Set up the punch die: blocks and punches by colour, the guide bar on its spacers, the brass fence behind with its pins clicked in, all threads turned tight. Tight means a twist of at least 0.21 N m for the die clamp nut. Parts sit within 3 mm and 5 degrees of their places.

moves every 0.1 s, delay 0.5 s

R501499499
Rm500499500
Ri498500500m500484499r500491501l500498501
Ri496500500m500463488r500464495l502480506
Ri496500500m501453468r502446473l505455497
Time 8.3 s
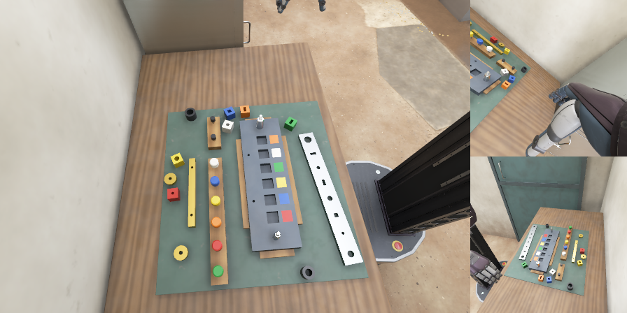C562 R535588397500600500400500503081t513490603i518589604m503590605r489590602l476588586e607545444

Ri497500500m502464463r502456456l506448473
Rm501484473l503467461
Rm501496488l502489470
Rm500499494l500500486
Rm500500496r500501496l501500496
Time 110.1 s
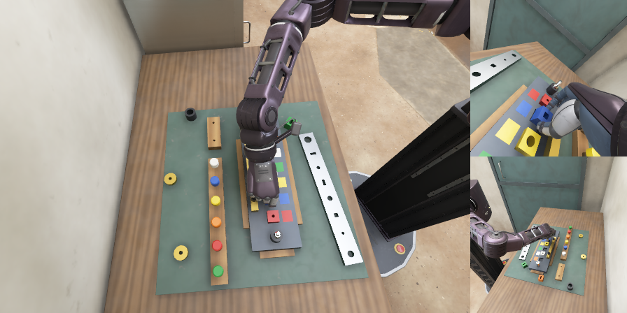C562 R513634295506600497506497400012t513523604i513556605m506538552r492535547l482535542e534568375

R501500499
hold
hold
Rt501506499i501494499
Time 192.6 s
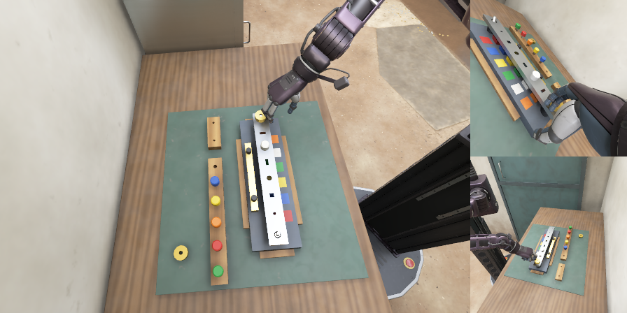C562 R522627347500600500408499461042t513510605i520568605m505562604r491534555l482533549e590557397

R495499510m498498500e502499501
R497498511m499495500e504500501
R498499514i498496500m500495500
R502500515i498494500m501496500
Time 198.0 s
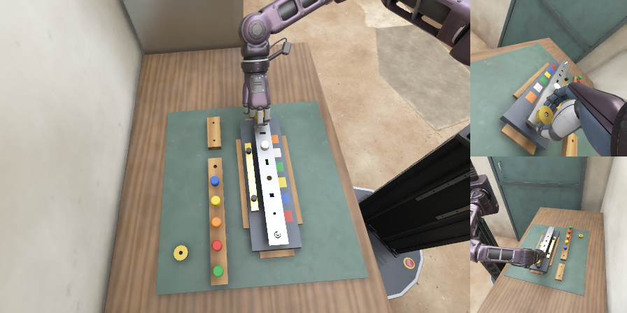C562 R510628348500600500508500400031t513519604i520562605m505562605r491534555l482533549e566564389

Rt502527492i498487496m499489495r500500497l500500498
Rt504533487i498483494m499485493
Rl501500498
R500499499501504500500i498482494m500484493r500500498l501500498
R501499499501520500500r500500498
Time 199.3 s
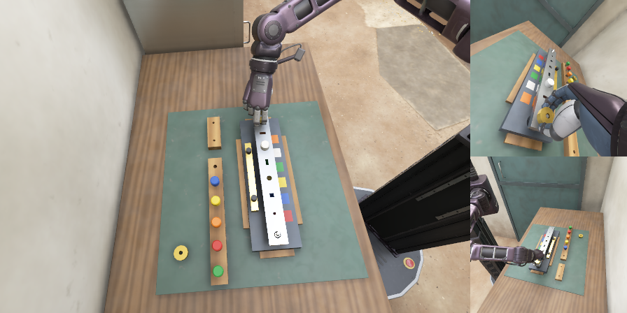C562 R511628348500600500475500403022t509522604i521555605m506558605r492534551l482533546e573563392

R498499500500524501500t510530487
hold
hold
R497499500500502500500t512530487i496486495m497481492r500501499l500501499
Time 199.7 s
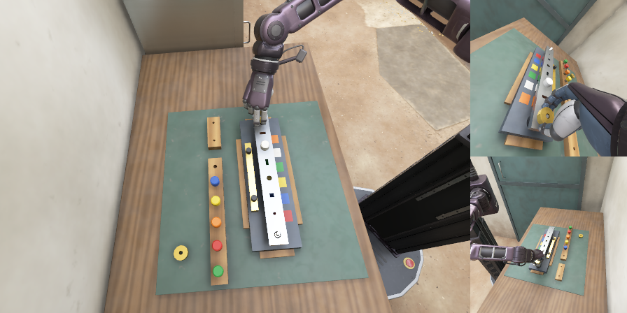C562 R511628348500600500473500404022t509522604i521555605m507558605r492534549l482533544e573563393

Rt506530487i496484494
hold
Rt499530487m499485493r500501500
R501499500500504500500
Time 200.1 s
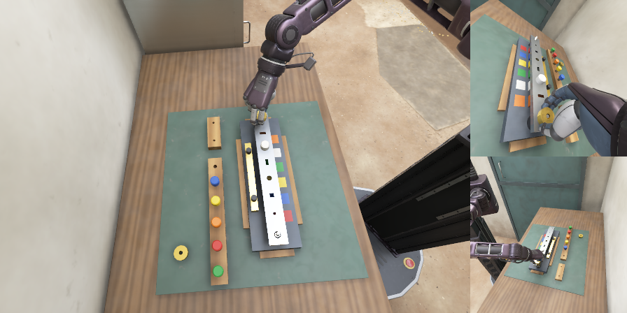C562 R511628348500600500449500414022t509522604i522555605m508559605r492535548l482534543e577561394

R502499499500512500500t496527489i499485495m499488495
R502499499500513501500t495523492i499487496m499490496
R502499499500508501500t496526490i498486495m499488495
Rt497521493i498489497m500489496
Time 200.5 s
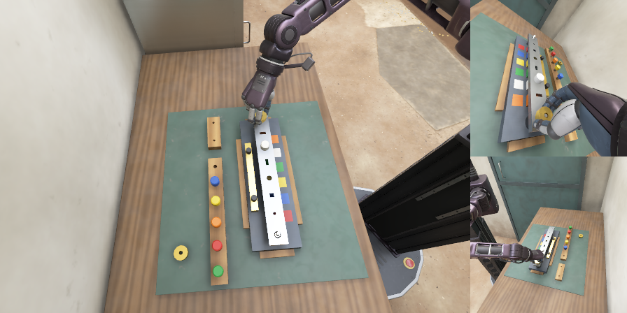C562 R510628348500600500447500415021t520522604i519556605m506555604r492536547l481535542e577561394

Rt498522492i498488496m500488495
Rt498526490i499486495m500486494
Rt499521493i499489497m499489496
R500499500t499507498i499496499m500496499
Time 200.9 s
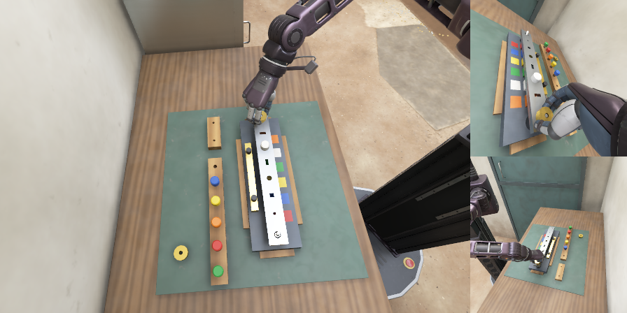C562 R510628348500600500438500422022t517522604i520556605m505556605r492536547l481535542e578560395

R499499500t500499500i499502500m500501500
Rt500497500i499503500m500503500
Rt500495500i500505500m500505500
Rt498492500i500508500m500508500r500498502l500499503
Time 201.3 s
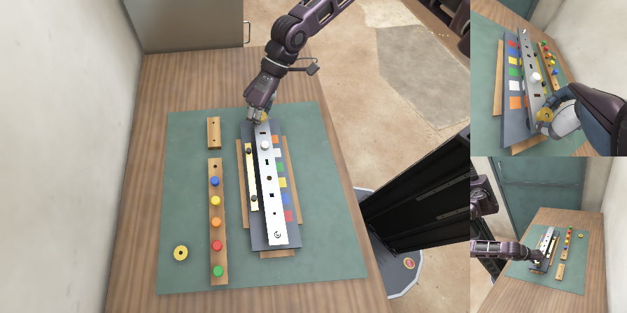C562 R510628348499600500436500423022t516522604i520556605m505557605r492536547l481535542e579559395

R500500499500497499500t497494500i500507500m500505500r500499503
R501500499501481499500i500503500r500498506l501498505
R500500499501466500500t498500500l500499502
R500499498500471500500i500499500r500500502l501498503
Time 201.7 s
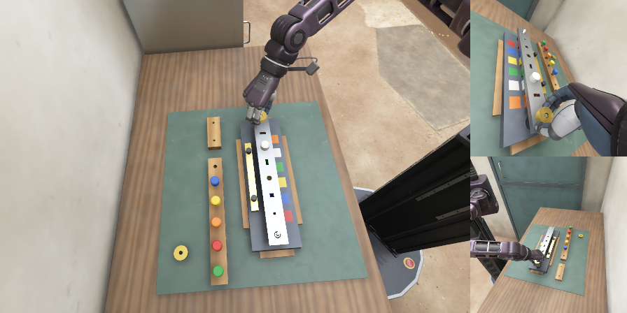C562 R510628348499600500436500423027t516520604i520559605m505559605r492536547l481535542e579559395

R500499498499487500500r500500502
Rl501499502
Rt500504500i500495500m500495500r500500503l500501502
hold
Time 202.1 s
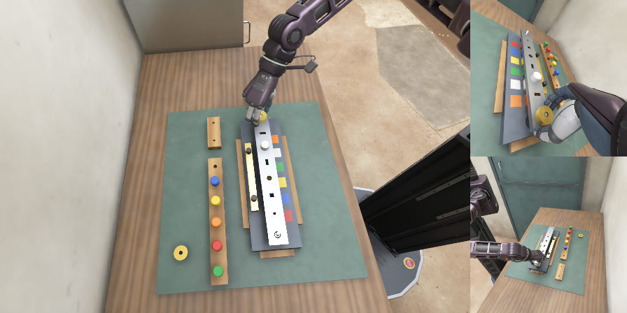C562 R510628348500600501444501417040t514513604i520566605m505565605r492535550l482534546e577560394

Rt500504500i500495500m500495500
Rt500504500i500495500m500495500
Ri500495500m500495500
Rt500503500i500499500m500494500
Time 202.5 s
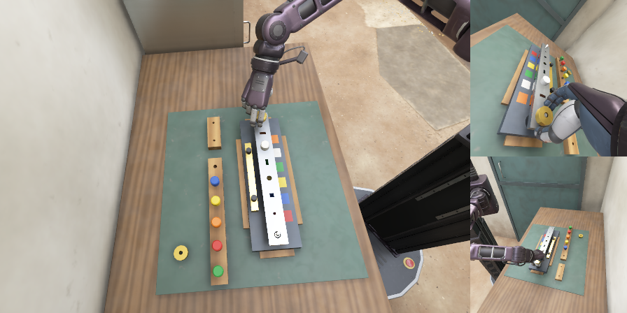C562 R510628348500600500467500406039t513513604i520565605m505565605r492534554l482532548e574563393

Rt500503501i500501500m500500499
Rt500504499i499496499m500497498
Rt501516495i499489497m500491496r500500498l500500498
Rt503527489i498483495m500484493
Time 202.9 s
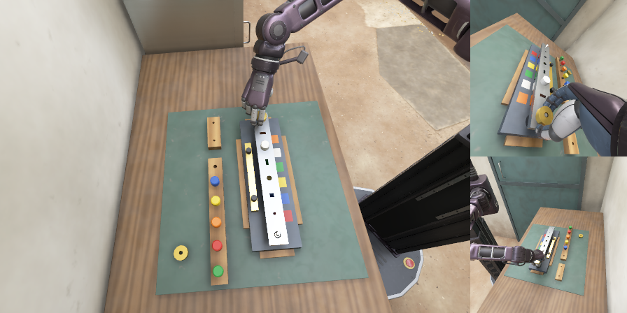C562 R510628348500600500467500406029t513518604i520560605m505559606r492534556l482533550e574563393

Rt503530487i498482494m499482492r500500497l501500498
R501499499500505500500t503530487i498482494m499483493l501500498
R501499498500512500500r500500498
R502499498500516501500i497482494r500500498l500500498e509498505
R502499498500516501500t505530487r500500498l500500498
R502499499501516500500
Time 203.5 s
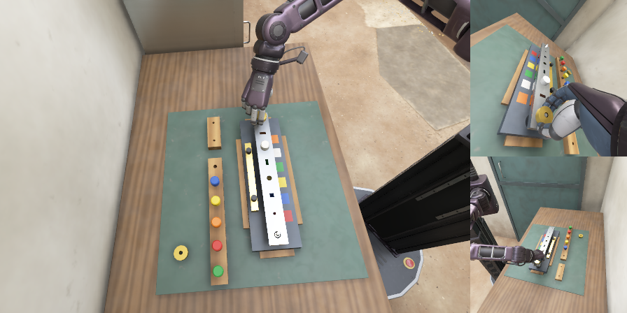C562 R510628348500600500467500406023t513522604i520558605m505557605r492534554l482533549e574563393

R501499499501516500500t507530487r500500498l500500498
R501499498500511500500
Rt507530487r500500498
hold
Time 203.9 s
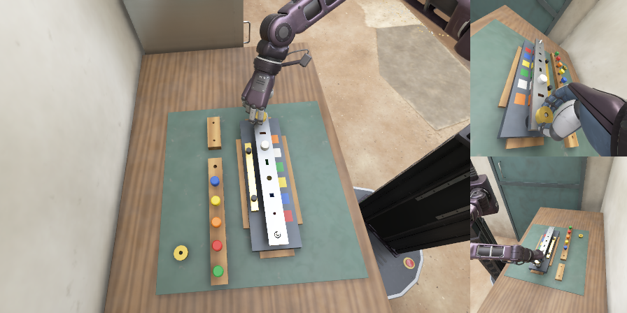C562 R510628348500600500454500411021t510522604i521557605m504555605r492534552l483533547e576562394

hold
R502500498501513500500t507531487m500485494r499501499l500501499
R502500498501525500500
R502499497500530500500
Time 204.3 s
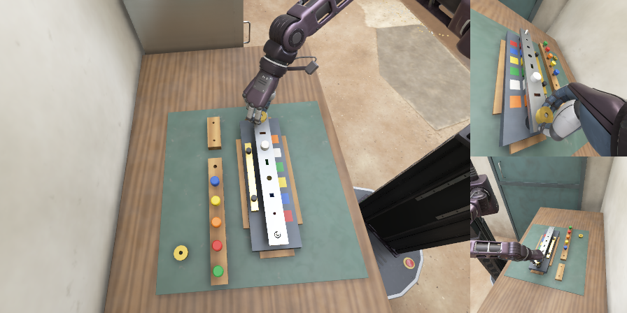C562 R510628348499600501437500422022t510522604i521557605m504555605r492534550l482533544e578559395

R502499497499523500500
R501499497499512500500r500501499l500501500
hold
hold
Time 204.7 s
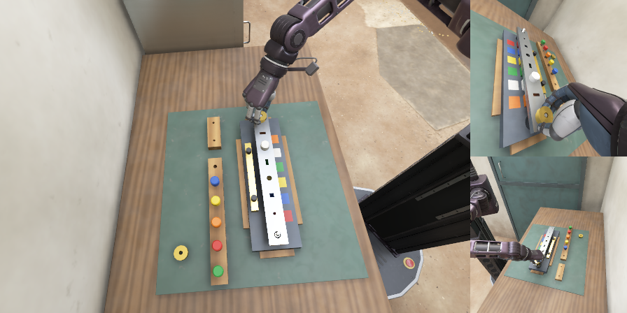C562 R510628348500600501432500427022t511522604i521557605m504555605r492534548l482533544e579558395

R501500497500503500500
R502500496501517500500
R501500495501531500500
R500499496500528500500
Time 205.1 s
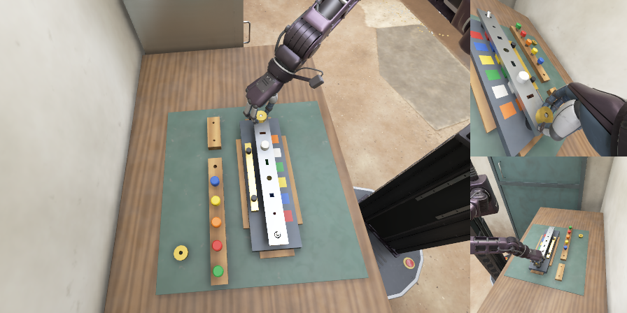C562 R510628348500600500413500451022t511522604i520557605m504555605r491535548l482534543e580556395

R500499496t509531486
hold
hold
R500500497500516500500t513532486m500484493
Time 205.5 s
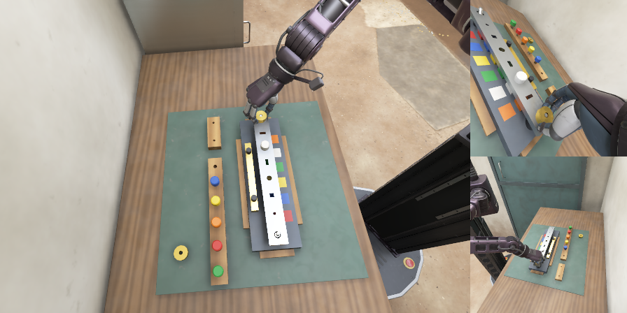C562 R510628348500600501408500460022t511522604i520557605m504555605r491536547l482535543e580557395

R500499497500529500500
R499499497500524501500e489509496
Rt518532486m500483492
hold
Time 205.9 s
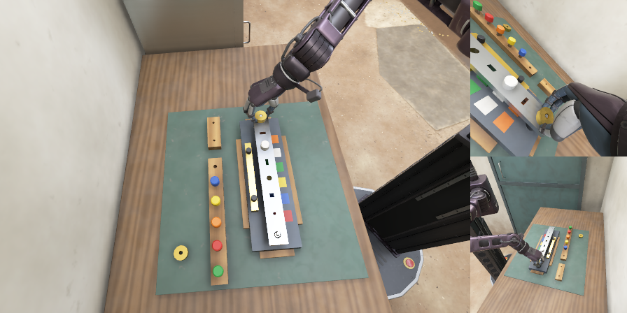C562 R510628348500600501401500484021t508522604i521556605m504556605r491536547l482535543e579559395

Rt521532485
hold
R500499497500506499500t522533485i496485494
R500499498500513499500
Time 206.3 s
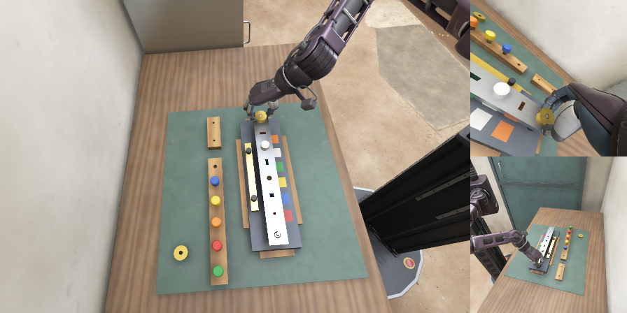C562 R510628347499600500400499509020t504522603i521554605m504556605r491536547l482535543e576562394

R499499498501514500500
R500499497501509500500
Rt521532485i497482494m501489495
Ri498481493m501493497
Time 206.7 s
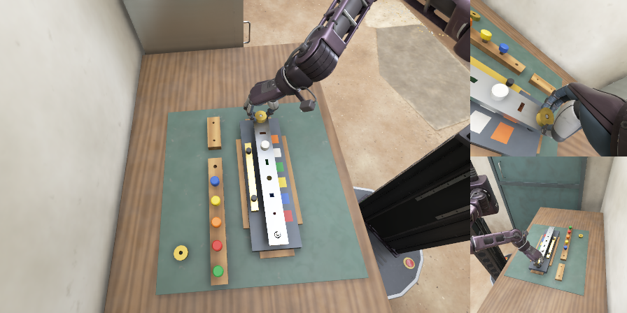C562 R510628348499600500401499511020t504522603i521554605m504556605r491536547l482535543e576562394

hold
Rt514524491i499485496m500494498
R499499493t505508498i500495499m500498499
R499499494t500499500i500501500m500501500
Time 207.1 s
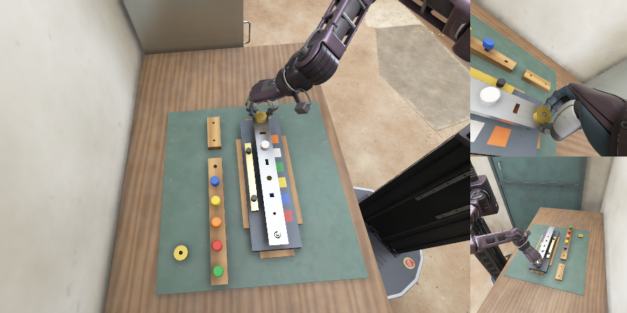C562 R510628349499600501403499525017t508524603i519557605m504550603r491536547l482535543e574563393

R499499495t501497500i500503500m500503500
Rt502496500i500505500m500504500
Rt505491500i501510500m500511500r500500501l501498502
R500500498500497500500t507492501i501506500m501512500r500498505l501498503
R500501499500481499500t505494501i501502500m501511501r500499504l500499505
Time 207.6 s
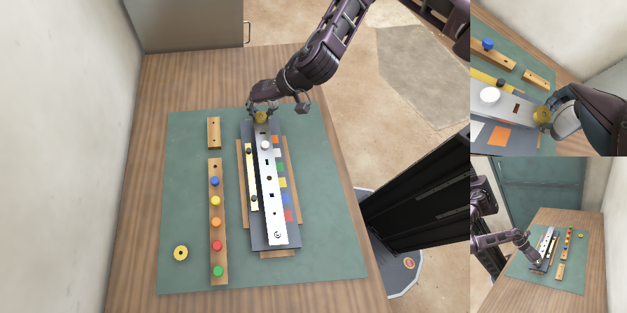C562 R510628349499600501403499526019t507523603i519557605m504552604r491536547l482535543e573563393

R501501500500464499500t502499501m501503501l500499503
R501500500500455499500t500502500m500499501r500500502e520489508
R501499500500456500500l500500501
R499498499500471501500r500500502l500500501
